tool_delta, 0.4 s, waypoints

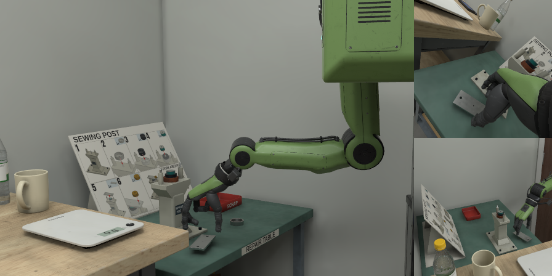R -20 423 1353, -1 100 5, -95 -3 31, 60, tips 14 5 126, 21 91 127, 5 68 117, -10 40 66. Base. Camera 1265, 0 14 99, 100 2 0

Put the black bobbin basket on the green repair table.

R500500500500500500512t501484497i494514497m501476458r500500500
